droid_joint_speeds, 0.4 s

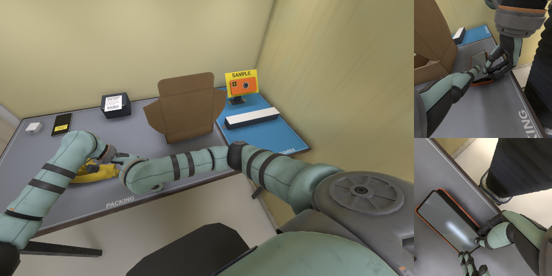R joints 55 15 -66 101 78 -128 -45, 421 3 32, 81 -13 -57, -57 5 -82, 0, tips 12 35 104, 18 45 105, 3 45 105. L joints 48 28 -37 80 113 -104 6, 443 79 35, -44 5 -90, -22 96 16, 23, tips 47 -87 63, 22 -118 85, 4 -127 89. Torso joints 272. Base. Camera 115 -34 574, 56 -30 -77, -43 -90 4

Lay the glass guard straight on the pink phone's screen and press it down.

[0.00, 0.01, 0.03, 0.00, 0.05, 0.01, -0.02, 1.00, 0.000, 0.000, 0.000, 0.000, 0.000, 0.000, 0.000, 0.000, 0.000, -0.03, -0.03, 0.00, -0.04, -0.04, 0.03, -0.06, 0.72, 0.000, 0.000, 0.000, 0.000, 0.000, 0.000, 0.000, 0.000, 0.000, 0.000, 0.000, 0.000, 0.000]
